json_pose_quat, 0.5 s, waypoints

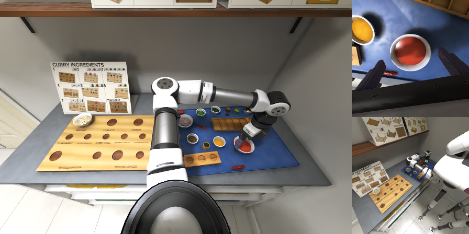R 558 -324 74, 0 0 -100, 49 -87 0, 108. Base. Head 0 48. Camera 249 0 575, 67 0 -74, 0 -100 0
{"arm": {"position": [0.558, -0.324, 0.074], "rotation": [0.003, -0.967, -0.255, 0.000], "gripper": 0.108}, "base": [0.000, 0.000, 0.000], "head": [0.000, 0.837]}

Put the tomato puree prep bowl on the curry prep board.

{"arm": {"position": [0.557, -0.324, 0.041], "rotation": [-0.001, -0.967, -0.256, -0.003]}, "head": [-0.002, 0.837]}
